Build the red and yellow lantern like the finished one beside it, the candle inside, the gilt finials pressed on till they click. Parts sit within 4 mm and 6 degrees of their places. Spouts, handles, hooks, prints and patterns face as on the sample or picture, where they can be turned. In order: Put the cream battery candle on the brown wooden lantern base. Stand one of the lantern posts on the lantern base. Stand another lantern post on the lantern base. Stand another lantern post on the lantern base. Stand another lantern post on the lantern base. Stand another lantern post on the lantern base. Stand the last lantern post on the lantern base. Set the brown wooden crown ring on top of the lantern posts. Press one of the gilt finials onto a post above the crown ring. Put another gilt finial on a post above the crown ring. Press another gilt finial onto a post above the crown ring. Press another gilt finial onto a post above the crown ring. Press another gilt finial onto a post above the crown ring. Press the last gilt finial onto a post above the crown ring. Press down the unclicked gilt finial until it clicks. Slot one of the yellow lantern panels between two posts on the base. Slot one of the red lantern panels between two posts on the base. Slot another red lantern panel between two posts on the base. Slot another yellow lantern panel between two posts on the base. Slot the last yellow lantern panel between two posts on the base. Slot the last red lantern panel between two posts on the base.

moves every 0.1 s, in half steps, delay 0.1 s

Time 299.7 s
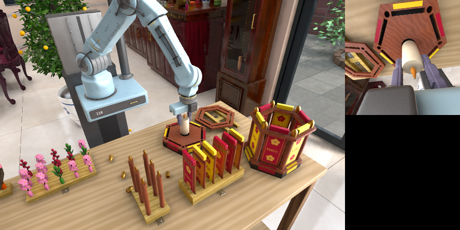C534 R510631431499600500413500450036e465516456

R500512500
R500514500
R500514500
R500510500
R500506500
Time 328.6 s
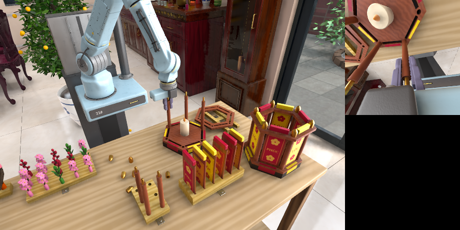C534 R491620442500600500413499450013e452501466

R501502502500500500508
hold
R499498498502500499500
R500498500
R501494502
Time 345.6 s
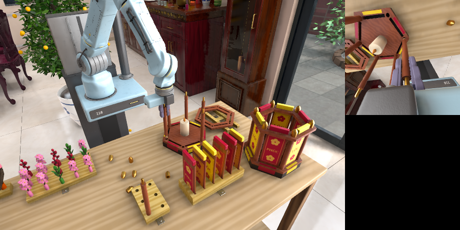C534 R488615421499600500413500450013e448503456

R499518498
R500522500
R500532500
R500542500
R500540500
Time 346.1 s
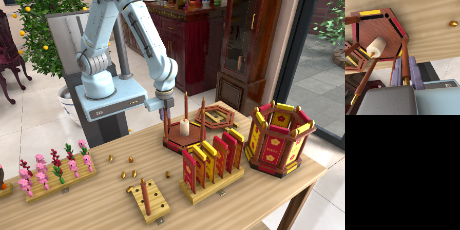C534 R488620421499600500413500450013e450505454

R498538501
hold
hold
R500520500
R501506502500500500510
R501502502500500500508
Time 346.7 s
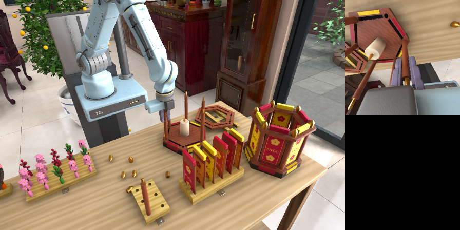C534 R488620421499600500413499450013e450505455

R500500500
hold
R500498500
R503496501
R504488503
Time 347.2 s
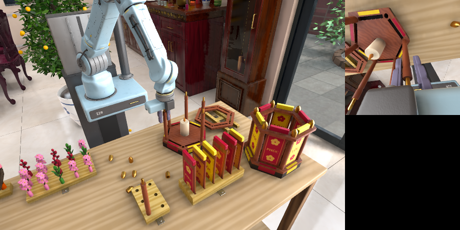C534 R488620421499600500413499450021e450505455

R504468503
R503446501
R500432500
R498432496500500500505
R499452480
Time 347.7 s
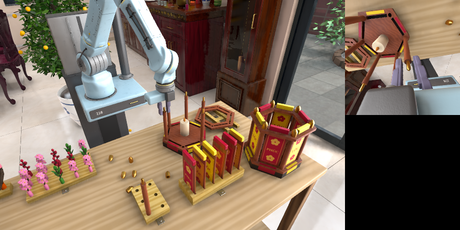C534 R489607421500600500413499450021e444499461

R498476458
R494488433
R492488416
R490488404
R491488401
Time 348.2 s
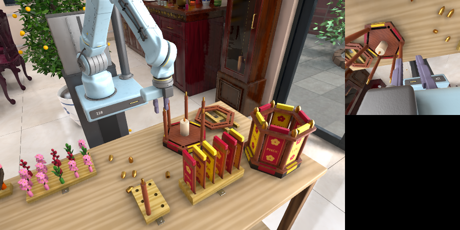C534 R487601405499600500413499450026e443502452

R491490401
R489492397
R485496399
R482498401
R480500402
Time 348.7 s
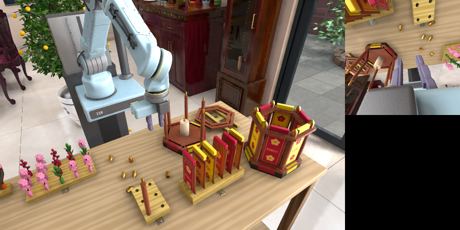C534 R484598377499600500413499451026e443513436

R478502398
R481506399
R484508402
R487516412
R491522428
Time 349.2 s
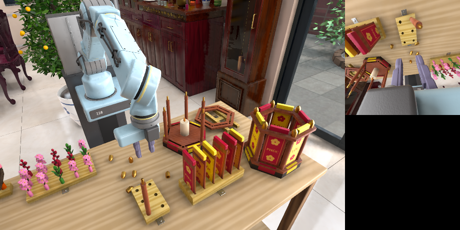C534 R479599350499600500413499451026e442532419

R495524453
R498524474
R500512491
hold
R500500500
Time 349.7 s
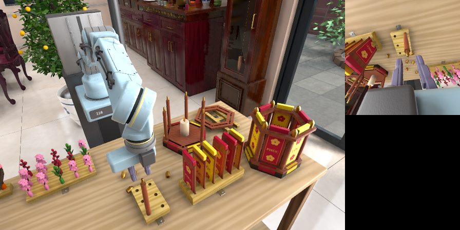C534 R478604341499600500413499451026e443542413

hold
R500504500
R500522500
R500542500500500500495
R499558498
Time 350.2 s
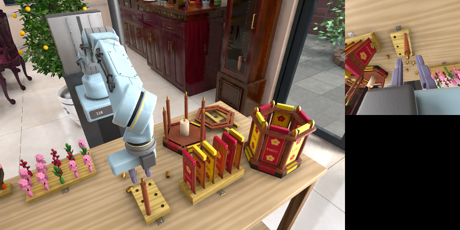C534 R478609341499600500413499451022e443543413

R499564498
R499556498
R500540500
R497520499
R496510497
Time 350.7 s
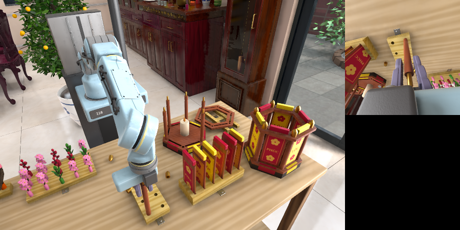C534 R477622340499600500413499451021e443548411

R496502497
hold
R500498500500500500479
R500500500
hold
hold
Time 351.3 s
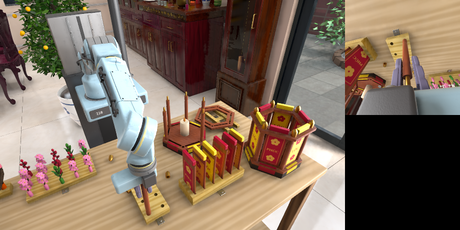C534 R477622340499600500413499451014e443548411

hold
hold
R500498500
R500492500
R500482500
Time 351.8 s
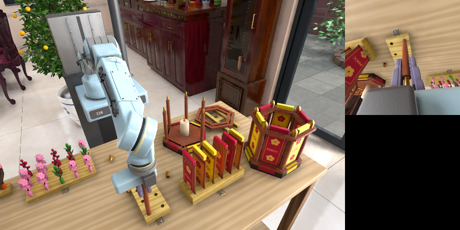C534 R477622340499600500413499451013e443548411

R500472500
R502470504
R509476520
R517484541
R527486565
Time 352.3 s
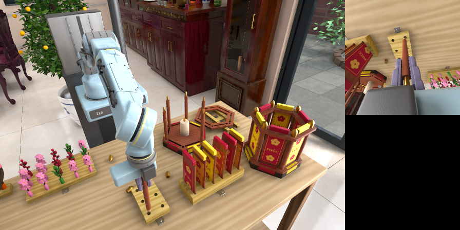C534 R478615343500600500413500451013e444541414

R534484582
R538482593
R539484595
R540486597
R541486598
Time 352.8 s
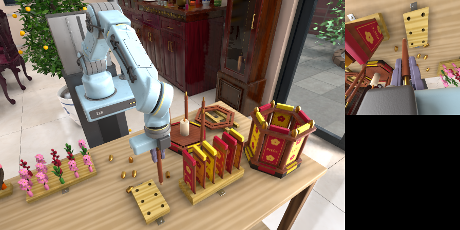C534 R488611366500600499413499451013e448523430

R541486598
R540490597
R541496598
R540502597
R537510587
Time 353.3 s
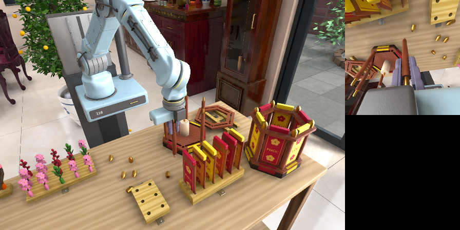C534 R499609394500600500413499451013e453513445

R530516570
R521522548
R511522526
R505514509
hold
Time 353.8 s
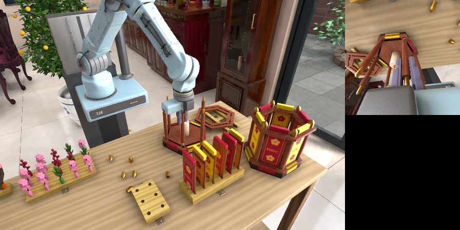C534 R505614408499600500413499451013e457512450

hold
hold
R499504498
R497508499
R497510499
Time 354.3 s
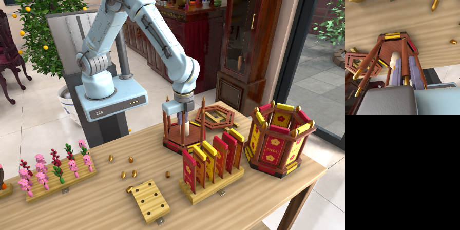C534 R505615408500600500413499451013e457513450

R500512500
R500518500
R500524500
R500532500
R500542500
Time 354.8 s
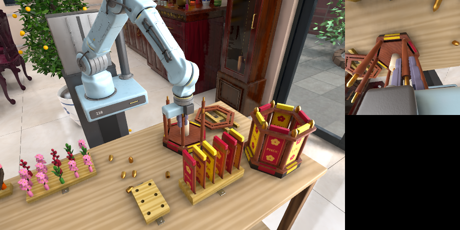C534 R505618408500600500413500451013e458515449

R499542498
R497538499
hold
hold
R500520500
R500504500502500499510
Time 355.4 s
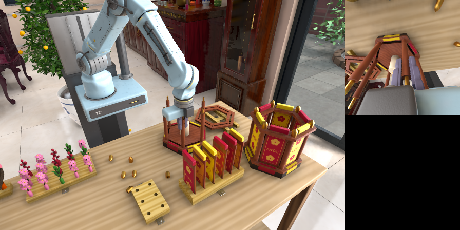C534 R505620408500600500413499451013e459515448

R500502500502500499508
hold
hold
hold
hold
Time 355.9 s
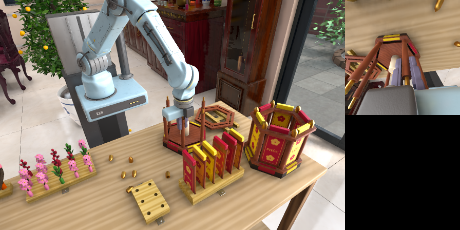C534 R505620408500600500413500451021e459515448

R500498500
R503494501
R504488503
R504468503
R502446499
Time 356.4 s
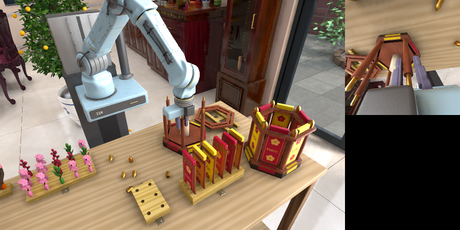C534 R505617408500600500413500451021e458514449

R500430500
R500432504500500500527
R509458522500498500500
R519486544
R529506568501496502500
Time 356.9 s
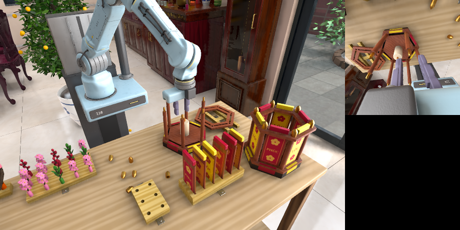C534 R507603413500600500413500450044e454507456

R536512585500494500500
R541516594500492500500
R545520598500492500500
R548524595500494500500
R553526592500494500500
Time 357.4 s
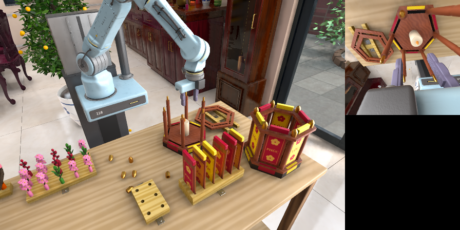C534 R519608438500600500417500445048e461507467

R559530586500494500500
R564538579500494500500
R573544565500492500500
R582548556500492500500
R583548551500494500500
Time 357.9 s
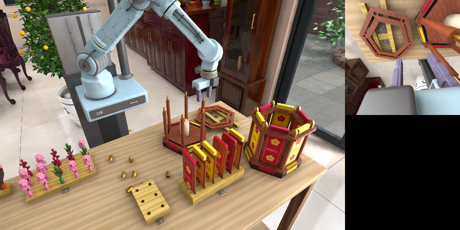C534 R538619458499600500421499439048e475518476

R582548552500494500500
R577548556500494500500
R575550560502492499500
R565550558501492497500
R551548550499494498500
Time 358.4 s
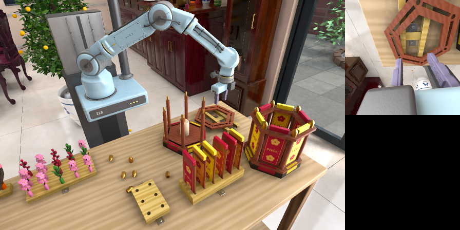C534 R558632474499600500425500434048e490538483

R531538533
R517530516
R506516503
hold
hold
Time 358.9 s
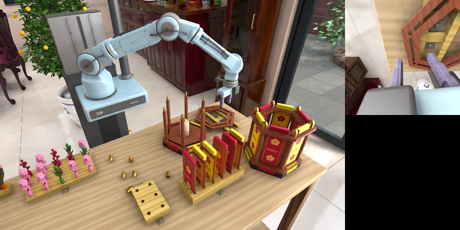C534 R563639478500600500425499433048e494546486

hold
R500500500
R498510501
R496530497
R495542496500500500497
R495542496
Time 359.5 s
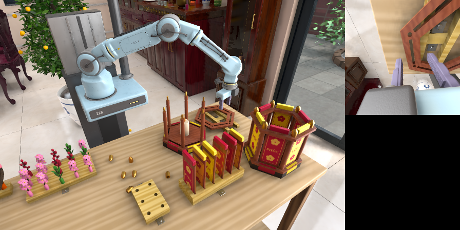C534 R562644478500600500425500433048e495549485

R495528498
R495516498
R496506497
hold
hold
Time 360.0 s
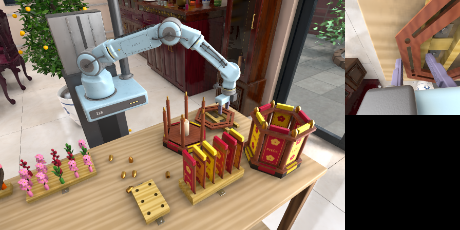C534 R562648477500600500425500433045e495551485

R500500500500500500460
R500500500500500500460
R500500500500500500460
R500500500500500500465
hold
hold
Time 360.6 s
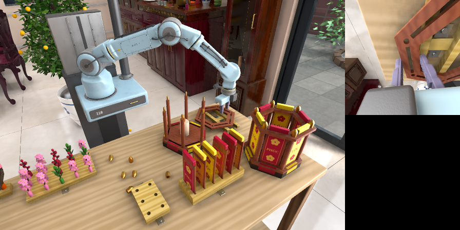C534 R562648477500600500425500433033e495551485

R500492500
R500478500
R499460498500498500500
R497448499
R493430504500496500500
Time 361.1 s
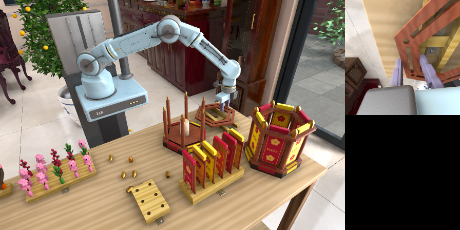C534 R561642477500600500426500433032e493545485

R487410509499494503500
R479398516499492503500
R474394518500492500500
R470394511500492500500
R466396495500492500500
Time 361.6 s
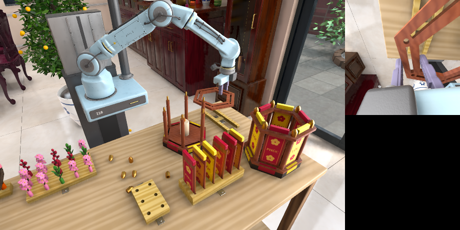C534 R556617480500600500430500428032e483526487

R458410472501492502500
R447422451501492502500
R437444436498492501500
R429468426498492501500
R427490421500494500500
